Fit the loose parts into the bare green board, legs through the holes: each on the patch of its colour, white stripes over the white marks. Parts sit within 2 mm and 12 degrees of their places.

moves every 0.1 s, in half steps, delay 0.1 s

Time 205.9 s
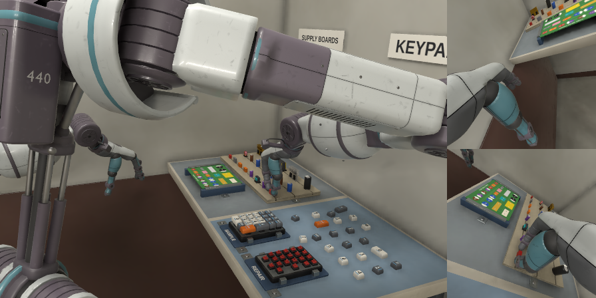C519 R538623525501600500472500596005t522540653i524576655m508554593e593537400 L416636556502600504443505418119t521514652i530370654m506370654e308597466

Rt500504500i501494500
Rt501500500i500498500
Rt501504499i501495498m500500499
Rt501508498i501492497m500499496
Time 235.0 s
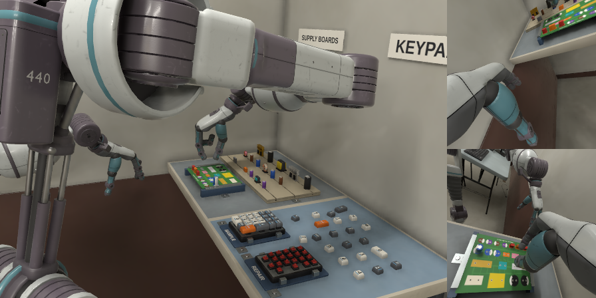C519 R492608557499600500400499502007t521538654i524578655m509553588e571532468 L416636556502600505443505418119t521514652i530370654m506370654e307597466

R627488470500560500500m500500503e569474385
R625496471500560500500e558476387
R627500472499560498500m500501502e549474392
R627508470499558498500m500501502e540478397
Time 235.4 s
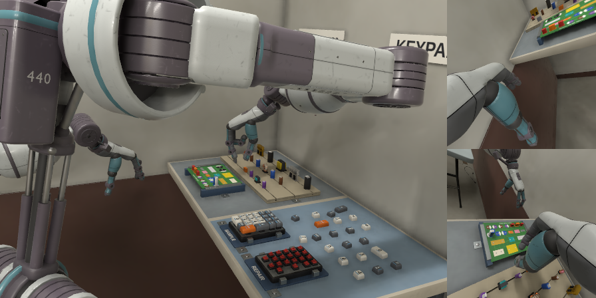C519 R518606551499600500410499543007t521538654i524578655m509553591e585527445 L416636556502600505443505418119t521514652i530370654m506370654e307597466

R624516469499558498500e531482404
R611522473500552500500e523488419
R592532478500544500500e516494439
R561540485499528498500
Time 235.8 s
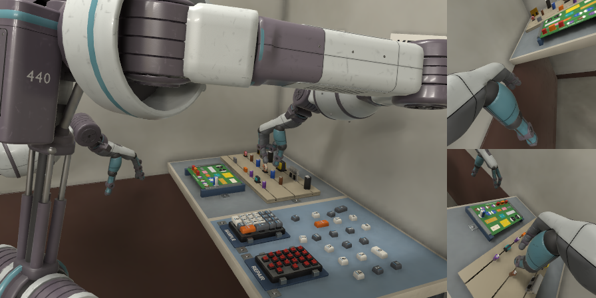C519 R542609545499600500433500574008t521538654i524578655m509554593e592523426 L416636556502600505443505418119t521514652i530370654m506370654e308596466

R534536494500516497500
R513524500
R504514499
hold
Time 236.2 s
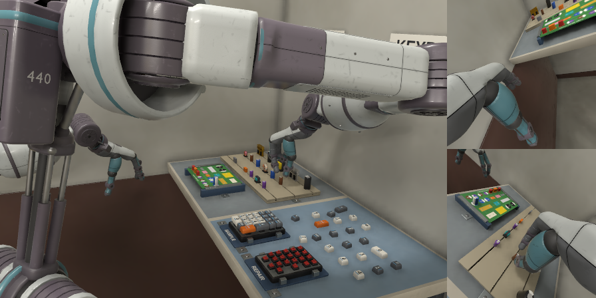C519 R548616544500600499441500581008t521538654i524578655m509554593e593524421 L416636556502600504443504418119t521514652i530370654m506370654e307597466

hold
hold
R500508500
R500516500
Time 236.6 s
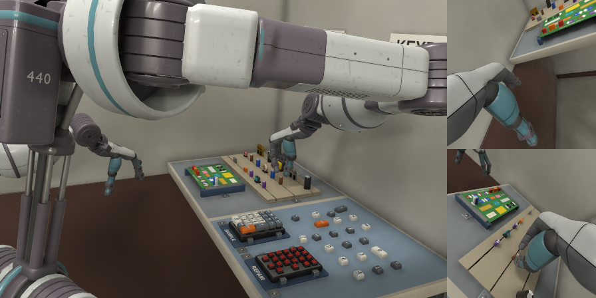C519 R548615544500600500441500580008t521538654i524578655m509554593e593524421 L416636556502600505443505418119t521514652i530370654m506370654e308597466

R502524499
R500522500
R499518498
R499512498
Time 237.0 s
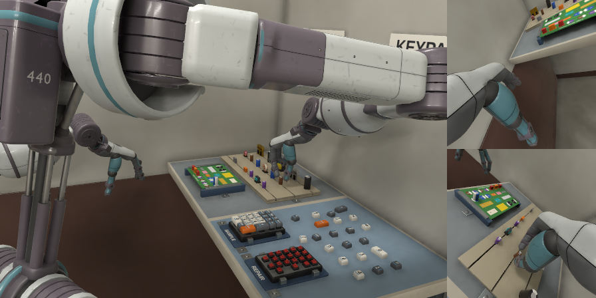C519 R548620544500600500441500580008t521538654i524578655m509554593e593526422 L416636556502600504443505418119t521514652i530370654m506370654e308597466

hold
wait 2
Rt500503500i500497500
R500502500t500506500i500493500
Rt500506500
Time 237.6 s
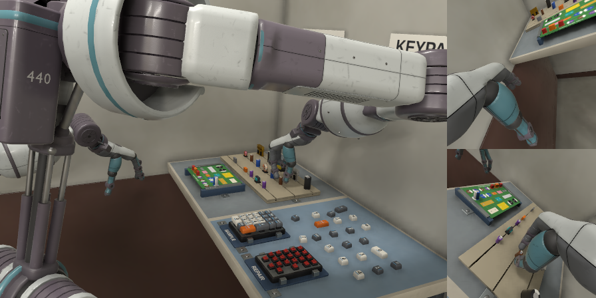C519 R548621544500600500441500580007t521538654i524577655m509554593e592527422 L416636556502600505443505418119t521514652i530370654m506370654e308597466

Rt500506500i501493500
Rt500501499
Rt500504498i501494498m500500499
Rt501508497i502491496m500500496
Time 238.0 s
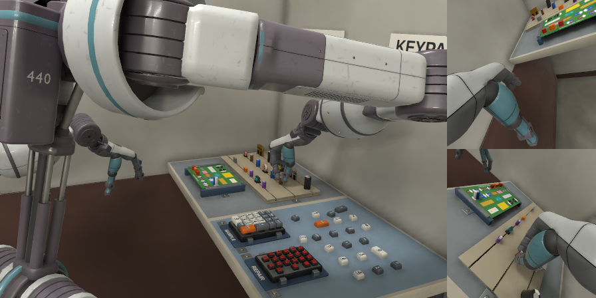C519 R548621544500600500441500580000t521543654i524572656m509554593e592527422 L416636556502600505443505418119t521514652i530370654m506370654e308597466

Rt501511497i501490496
Rt501511497i501491497m500500496
R497488500m500500496
R494466500m500500496e503478497
